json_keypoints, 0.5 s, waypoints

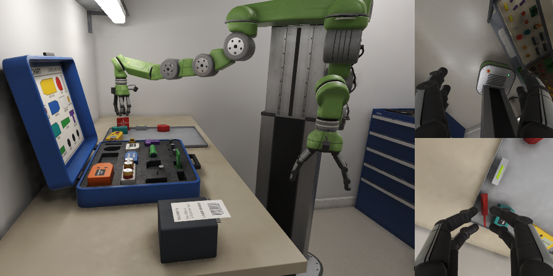R 188 -818 952, 0 -1 -100, 32 95 -1, 20, tips 18 -18 147, 18 18 147, -18 18 146, -18 -18 147. L 369 229 904, 0 0 -100, 19 -98 0, 126, tips 18 74 147, 18 -74 147, -18 -74 147, -18 74 147. Base. Camera 1199 364 1225, -82 -52 -26, -54 84 3
{"right": {"points": [187.7, -817.1, 1072.2, 181.2, -836.8, 952.4, 193.9, -798.9, 952.1], "thumb": [18.0, -17.9, 146.9], "index": [18.4, 18.1, 146.7], "middle": [-18.4, 17.6, 146.4], "ring": [-18.4, -18.2, 146.7]}, "left": {"points": [369.2, 229.2, 1024.4, 383.2, 157.8, 904.3, 355.2, 301.2, 904.6], "thumb": [18.4, 74.0, 146.6], "index": [18.4, -74.1, 146.5], "middle": [-18.4, -74.1, 146.5], "ring": [-18.4, 74.1, 146.5]}, "base": [0.0, 0.0, 0.000]}

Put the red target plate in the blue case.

{"right": {"points": [187.6, -815.6, 1036.6, 181.1, -835.4, 916.7, 193.6, -797.2, 916.5], "thumb": [18.0, -18.1, 146.9], "index": [18.4, 17.6, 146.9]}, "left": {"points": [369.3, 229.1, 1024.2, 383.4, 157.7, 904.1, 355.4, 301.1, 904.4]}, "base": [-0.1, -0.1, 0.000]}
